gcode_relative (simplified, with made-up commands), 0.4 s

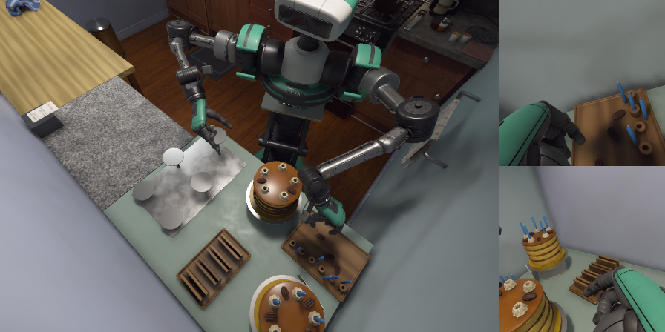R 406 -193 277, 8 75 -65, 100 -8 3, 60, tips 15 -5 124, 15 98 125, 6 44 74, -10 40 66, -22 39 60. L 573 195 153, 16 -3 -99, -11 -99 1, 27, tips 15 -18 125, 15 -76 126, 7 -43 74, -10 -40 66, -21 -39 60. Base. Camera 824 11 887, -48 -13 -87, -28 96 1

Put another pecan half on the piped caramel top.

T1 G91 G1 X0.0 Y0.0 Z0.0 A0.0 B0.0 C0.0 S60.2
T2 G91 G1 X31.6 Y52.2 Z-67.7 A0.8 B2.1 C7.0 S26.6
